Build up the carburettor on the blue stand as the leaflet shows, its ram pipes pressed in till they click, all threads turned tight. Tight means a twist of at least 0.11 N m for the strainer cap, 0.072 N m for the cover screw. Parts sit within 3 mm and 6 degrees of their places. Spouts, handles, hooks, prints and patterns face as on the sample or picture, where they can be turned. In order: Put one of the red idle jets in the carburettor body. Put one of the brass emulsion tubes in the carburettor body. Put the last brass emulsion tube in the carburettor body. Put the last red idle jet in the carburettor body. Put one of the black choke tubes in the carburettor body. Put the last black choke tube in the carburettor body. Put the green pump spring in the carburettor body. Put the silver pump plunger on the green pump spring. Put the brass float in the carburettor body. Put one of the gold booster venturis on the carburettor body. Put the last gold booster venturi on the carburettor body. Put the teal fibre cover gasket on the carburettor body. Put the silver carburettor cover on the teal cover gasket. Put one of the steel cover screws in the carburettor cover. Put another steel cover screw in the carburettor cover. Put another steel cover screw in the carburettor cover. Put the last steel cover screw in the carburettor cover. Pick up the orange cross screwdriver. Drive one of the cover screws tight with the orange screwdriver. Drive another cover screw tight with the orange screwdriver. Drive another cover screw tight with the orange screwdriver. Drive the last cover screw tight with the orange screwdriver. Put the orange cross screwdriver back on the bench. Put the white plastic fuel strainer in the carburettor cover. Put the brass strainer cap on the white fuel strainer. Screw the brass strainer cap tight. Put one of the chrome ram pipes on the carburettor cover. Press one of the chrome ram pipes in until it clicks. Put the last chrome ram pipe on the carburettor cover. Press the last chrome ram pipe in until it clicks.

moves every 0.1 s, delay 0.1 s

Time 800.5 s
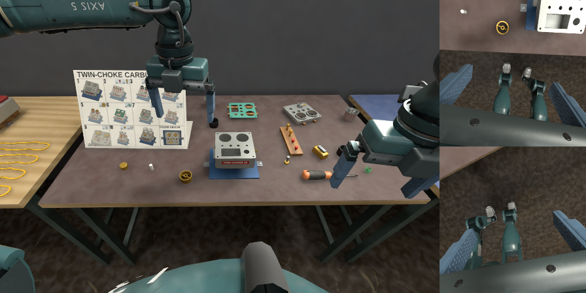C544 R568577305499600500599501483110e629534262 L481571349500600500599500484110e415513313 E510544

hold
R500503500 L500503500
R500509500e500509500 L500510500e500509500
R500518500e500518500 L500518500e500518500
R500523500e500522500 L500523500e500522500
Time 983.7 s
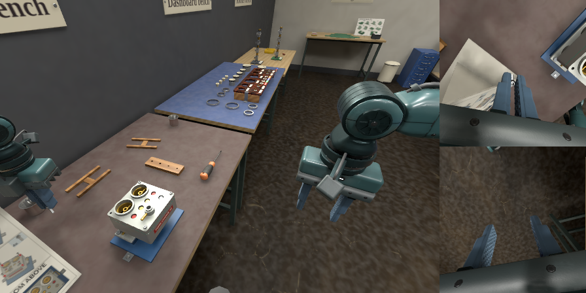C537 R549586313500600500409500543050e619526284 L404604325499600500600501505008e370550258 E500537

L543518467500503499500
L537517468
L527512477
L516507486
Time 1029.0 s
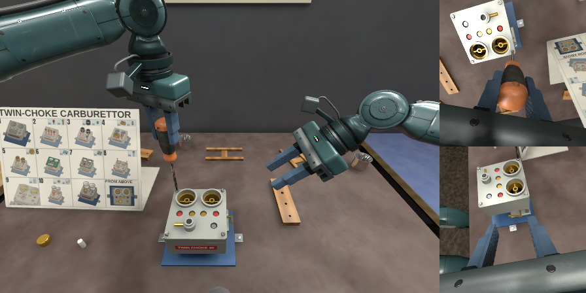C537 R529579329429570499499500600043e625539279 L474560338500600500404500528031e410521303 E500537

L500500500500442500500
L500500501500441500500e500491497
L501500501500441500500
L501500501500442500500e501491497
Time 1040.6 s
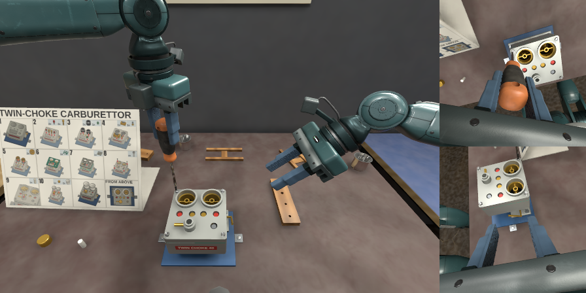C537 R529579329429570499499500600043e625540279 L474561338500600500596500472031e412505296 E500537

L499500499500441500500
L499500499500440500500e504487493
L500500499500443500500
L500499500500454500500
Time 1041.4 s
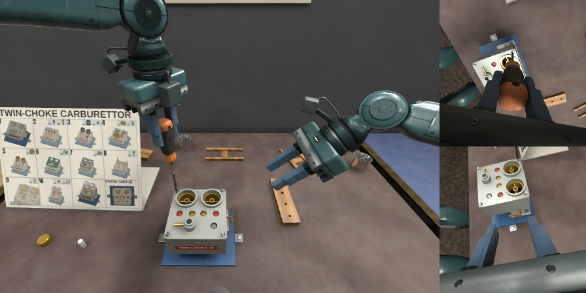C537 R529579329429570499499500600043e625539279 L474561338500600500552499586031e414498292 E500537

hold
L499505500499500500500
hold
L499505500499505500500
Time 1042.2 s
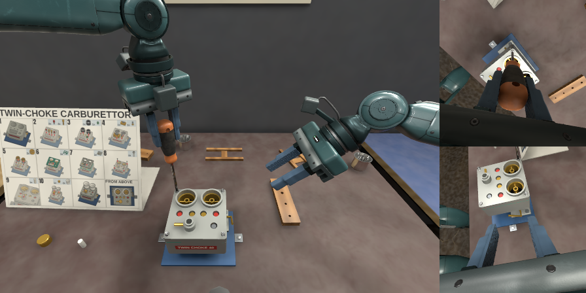C537 R529579329429570500499500600043e625540279 L474561338500600501590499543031e413502294 E500537

L500505501499560500500e496514508
L500505501500560500500e496514507
L500505500500560500500e496514506
L500504500500561500500e497514506
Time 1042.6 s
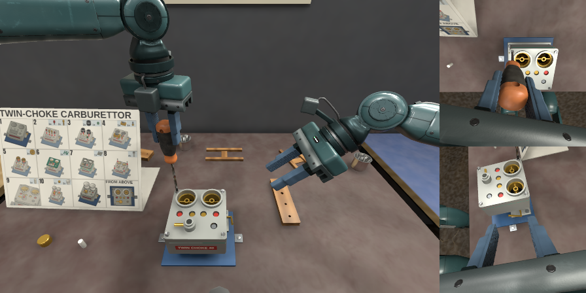C537 R529579329429570500499500600043e625540279 L474562338500600500590500457031e411507297 E500537

L500504500500561500500e497513506
L500504500500559500500e497513506
L500504500500559500500e498512505
L500504500500559500500e497512504
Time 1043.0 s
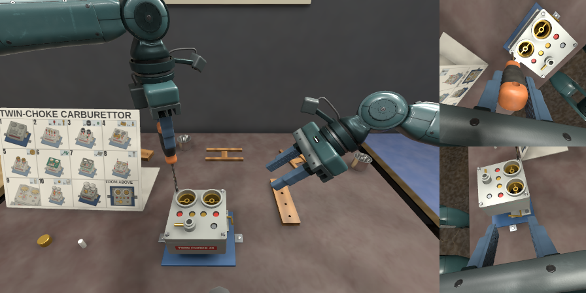C537 R529579329429570500499500600043e625540279 L474562338500600500522500402031e410512299 E500537

L500504500500552500500e498511504
L500504500500543500500e498509503
L500500500500497500500e500499500
hold
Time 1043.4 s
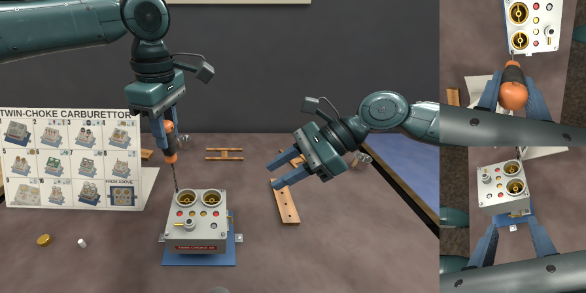C537 R529579329429570500499500600043e625540279 L474562338500600500479500402031e410514300 E500537

hold
hold
hold
L500494501500499500500
L501487500500495500500
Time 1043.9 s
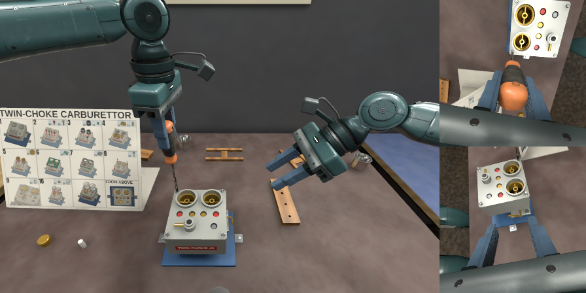C537 R529579329429570499499500600043e625540279 L474562338500600500486500401031e410514300 E500537

L505478495500482500500
L511473488500467500500
L516482484500455500500e511479493
L519487481500448501500e513476491
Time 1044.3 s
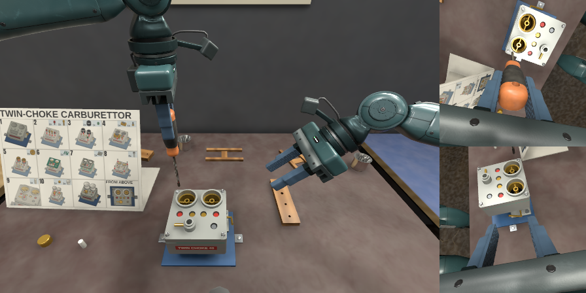C537 R529579329429570499499500600043e625540279 L479553334500600500531500405031e413507298 E500537

L520490480500444500500e513478492
L519493480500444500500e512479491
L519496480499444500500e513479490
L519498481500444500500e514479489
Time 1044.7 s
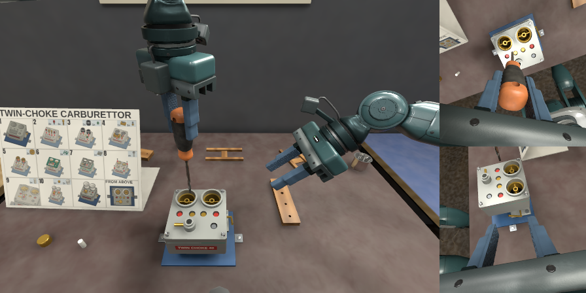C537 R529579329429570499499500600043e625539279 L488549325500600500592500460031e419497294 E500537

L519500480500443500500e515479487
L519502479500443500500e517478486
L520505479500444500500e519478485
L520508480500446500500e521480485
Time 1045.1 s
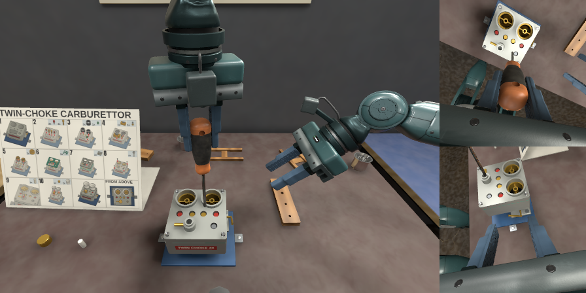C537 R529579329429570499499500600043e625540279 L496550316500600500590500544031e427487288 E500537

L518513482500450500500e520484487
L514517486500457500500e515494496
L508516491500472500500e507501502
L503511497500487500500
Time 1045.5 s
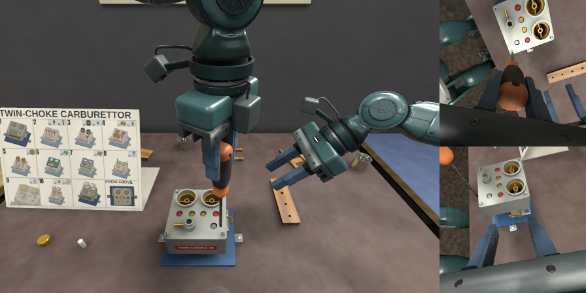C537 R529579329429570499499500600043e625539279 L502557310500600500548500588031e434483285 E500537

L500505500
L500502500500499500500
hold
hold
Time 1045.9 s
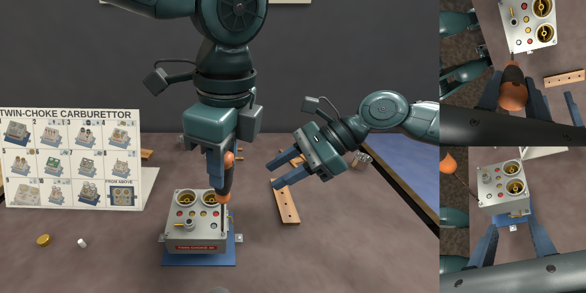C537 R529579329429570499499500600043e625539279 L503558310500600500544500590031e434483285 E500537

L501500500
L502502500
L501503500
L500504500
L500505500
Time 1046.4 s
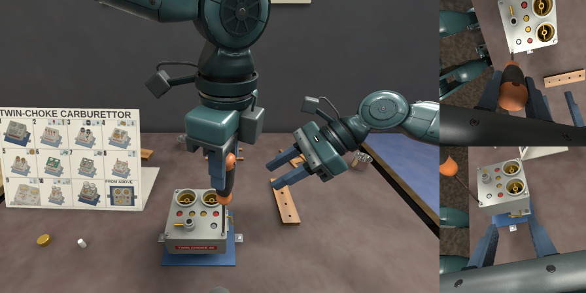C537 R529579329429570499499500600043e625539279 L503559310500600500544500590031e435484286 E500537

L500506500500504500500
L500504500500525500500
L500503501500547499500e492515516
L500503501499557499500
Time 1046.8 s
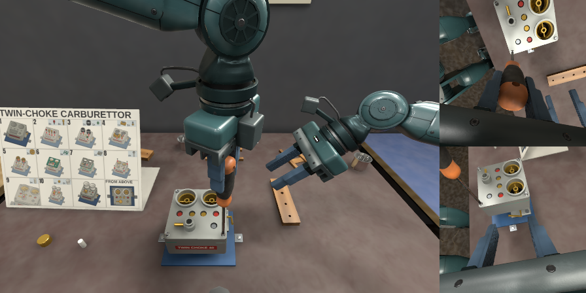C537 R529579329429570500499500600043e625539279 L503560310500600500566500575031e433487290 E500537

L501503501500559500500e492520517
L501503500500559500500
L500503500500559499500e494520515
L500503501500559499500
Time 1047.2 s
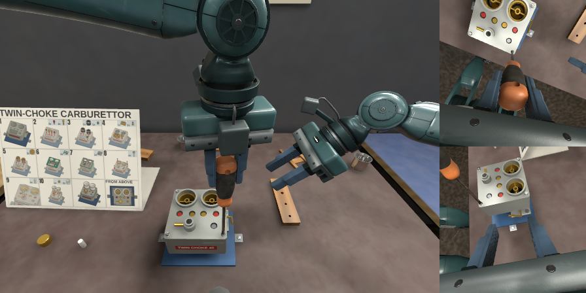C537 R529579329429570500499500600043e625539279 L504560310500600500600500496031e430496297 E500537

L500503500500559500500e496519513
L501503500500560500500
L500503500500560500500e497518511
L500503500500560499500
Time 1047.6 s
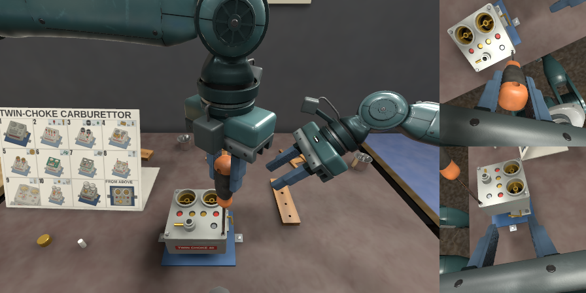C537 R529579329429570500499500600043e625539279 L504561309500600500560500420031e429504302 E500537

L500503500500559499500e498517509
L500503500500559499500
L500503500501559499500e498517508
L499503501501559499500
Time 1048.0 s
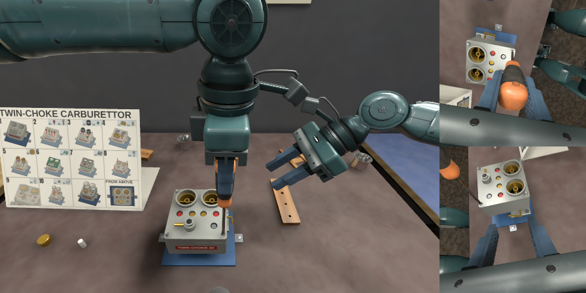C537 R529579329429570500499500600043e625539279 L504561309500600500475500403031e429511306 E500537

L500503501500560499500e499517507
L500503501500559499500
L500503501501559499500
L500503501501560499500e500514505
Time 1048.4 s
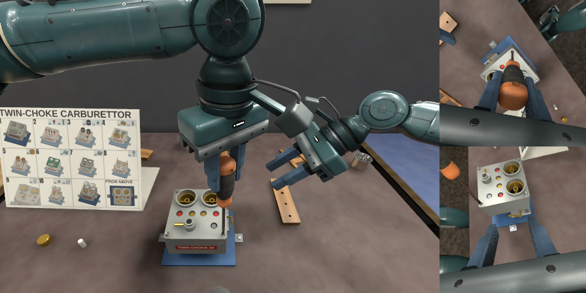C537 R529579329429570500499500600043e625539279 L503561309500600499409500459031e429518309 E500537

L500503501501560499500
L500503502501559499500e500512504
L500503502500558499500e500503501
L500503502500553499500e499501500
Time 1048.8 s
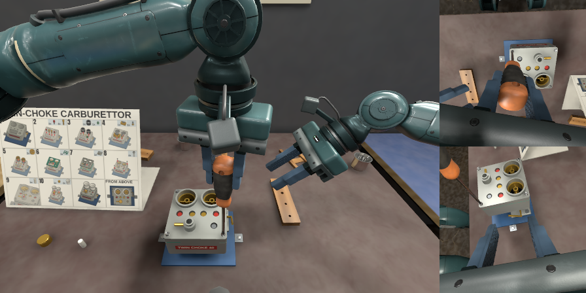C537 R529579329429570500499500600043e625540279 L503561309500600499411500546031e430521310 E500537

L500502501501545499500
L500499501501527499500
L501495501501505500500
L501495500501477500500
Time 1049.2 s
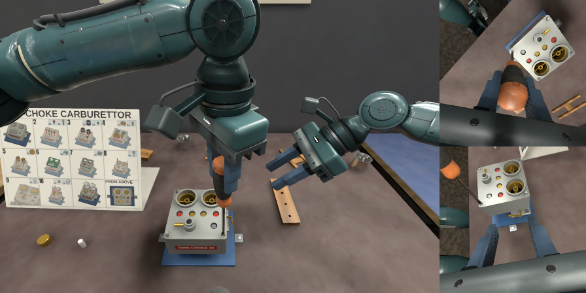C537 R529579329429570499499500600043e625539279 L503561309500600499446501584031e430522310 E500537

L500498499500453500500e497486495
L500499499500443500500
L500499500500442500500
L501500499500442500500e498485494
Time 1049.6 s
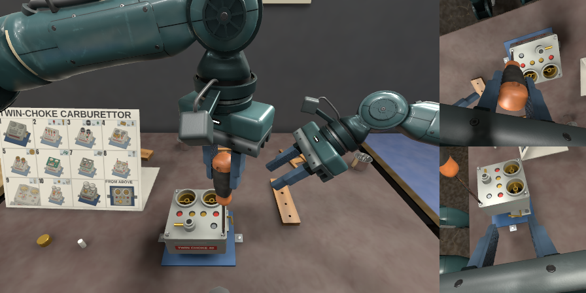C537 R529579329429570499499500600043e625539279 L503559309500600500405500530031e429517308 E500537

L501500500500441500500
L501500500500442500500e499484493
L500500500500442500500
L500499500500442500500
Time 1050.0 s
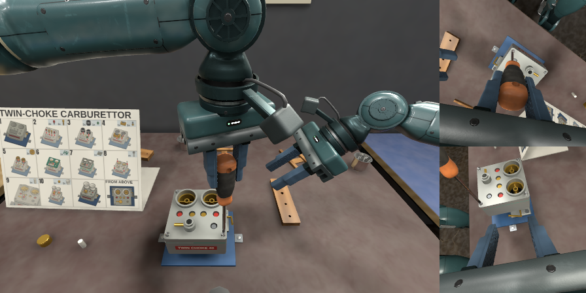C537 R529579329429570499499500600043e625540279 L504560309500600500417500445031e429510305 E500537

L501499500500441500500
L501500500500441500500
L501500501500441500500e501485491
L500500500500442500500
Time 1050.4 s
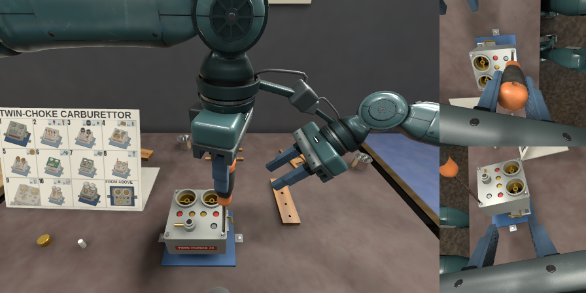C537 R529579329429570499499500600043e625540279 L504560309500600500491500400031e429504302 E500537

L500500500500440500500e502482489
L500500501500441500500
L500500501500442500500e503482487
L500500500500441500500
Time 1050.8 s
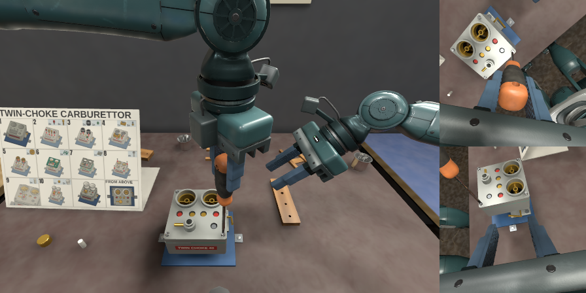C537 R529579329429570499499500600043e625540279 L504560310500600500573500431031e430496297 E500537

L500499500500441500500e505481485
L499499501500441500500
L499500501500444500500e506482484
L499500500500454500500
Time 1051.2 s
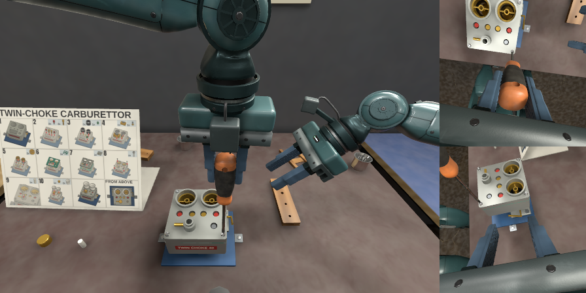C537 R529579329429570499499500600043e625539279 L504559310500600500599500513031e433488290 E500537

L500500500500466500500
L500504500500482500500
L500507500500494500500
L500505500
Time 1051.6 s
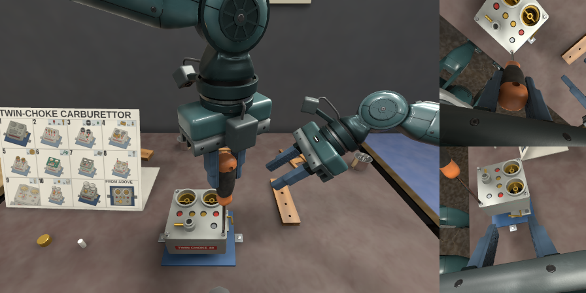C537 R529579329429570499499500600043e625539279 L503561310500600499585500553031e434486288 E500537

L500504500
hold
hold
L500504500500526500500e496507507
L501503500500551500500e493515514
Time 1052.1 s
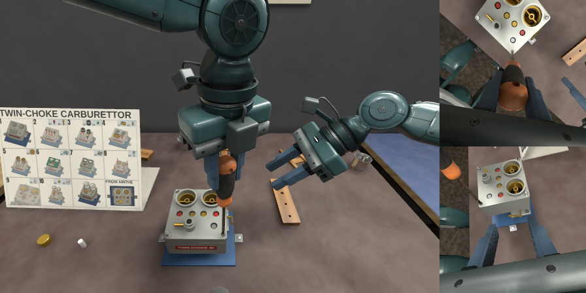C537 R529579329429570500499500600043e625540279 L503561310500600500587500549031e434487289 E500537

L500503500500559499500
L500503500500559499500e491520517
L500503500500560499500
L501503500500561500500e495520515
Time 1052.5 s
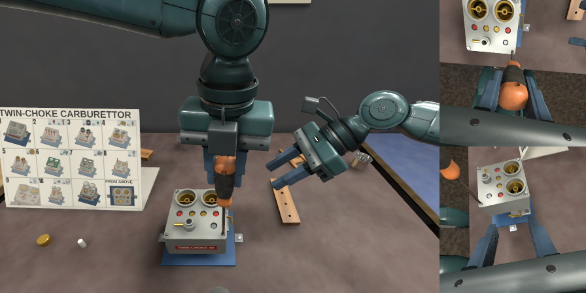C537 R529579329429570500499500600043e625539279 L504561309500600500594500465031e431495296 E500537

L500503501500560500500
L500503501500560499500e496519513
L500503501500560499500
L500503500501560499500e497518510
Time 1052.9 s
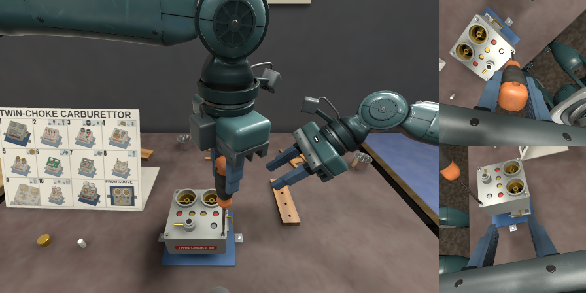C537 R529579329429570500499500600043e625540279 L504561309500600499531499405031e429503302 E500537

L500503500501560499500
L500503501500560499500e498518509
L500503501500560499500
L500503501501560499500
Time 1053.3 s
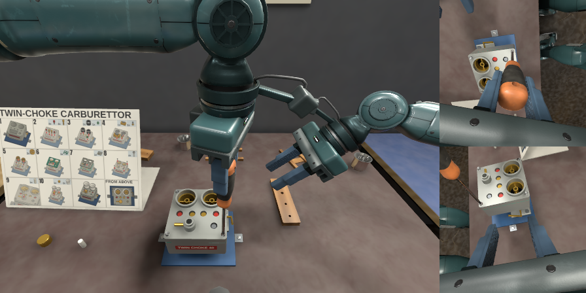C537 R529579329429570500499500600043e625539279 L504561309500600499444499417031e429510305 E500537

L499503501501560499500e499516507
L499503501500560499500
L500503501500560499500
L500503502500559499500e500516506
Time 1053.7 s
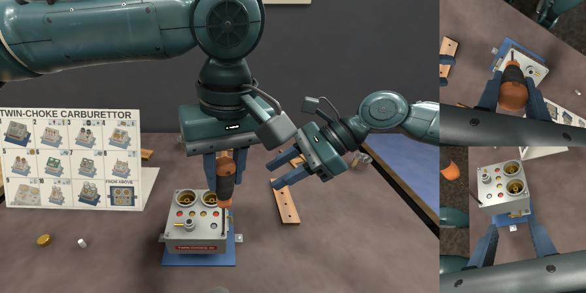C537 R529579329429570500499500600043e625540279 L503561309500600500400500492031e429517309 E500537

L500503502500560499500
L500503501501558499500
L500503501501547499500e500511503
L500502502500535499500
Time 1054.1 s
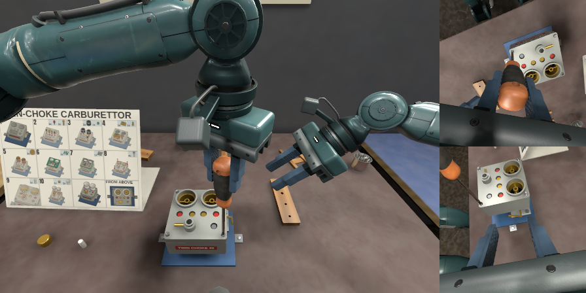C537 R529579329429570500499500600043e625540279 L503561309500600500428500570031e430522310 E500537

L500499502500519499500
L500495501500503499500
L501495500501477499500
L500497500501453500500e497487496
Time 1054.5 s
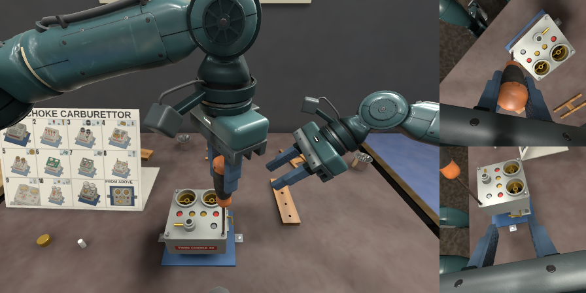C537 R529579329429570499499500600043e625539279 L503560309501600499441501581031e430522310 E500537

L500500500500443500500
L501500499499441500500e498485494
L501500499499442500500
L500499500500441500500e499484493
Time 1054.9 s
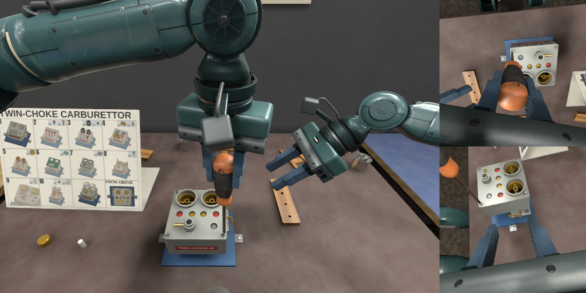C537 R529579329429570499499500600043e625539279 L503560309501600500400501509031e429516308 E500537

L500499500500441500500
L501500500500442500500e500484493
L501500500500441500500
L501500500500442500500e501483492
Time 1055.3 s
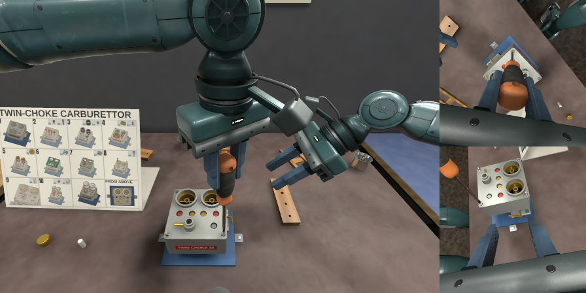C537 R529579329429570499499500600043e625539279 L504560309501600500431501428031e429509305 E500537

L500500500499441500500
L500500501499441500500e502483490
L500500501500440500500
L501499500500441500500e503481488
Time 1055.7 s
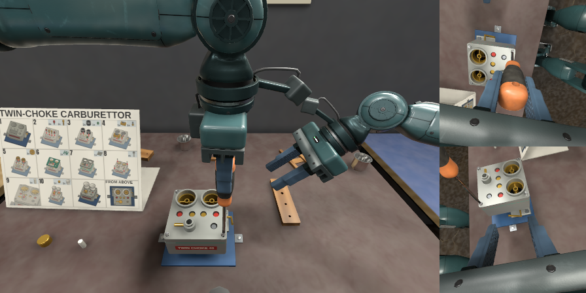C537 R529579329429570499499500600043e625540279 L504560309500600500514500401031e429501300 E500537

L500500500500442500500
L500500501500441501500e504482488
L499500501500441500500
L499499500500441500500e505481485
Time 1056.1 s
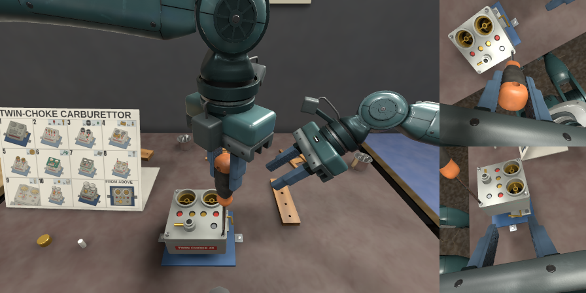C537 R529579329429570499499500600043e625540279 L504560310500600500586500449031e431494295 E500537

L499500500500442500500
L500500500500443500500e508482483
L500500500500453500500
L500500500500467500500
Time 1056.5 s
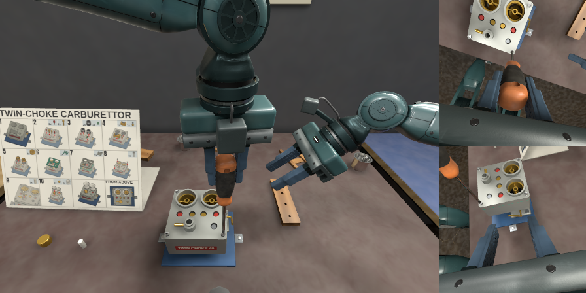C537 R529579329429570499499500600043e625540279 L504560310500600500595500532031e434486288 E500537

L499504500500482500500
L500507500
L500505500
hold
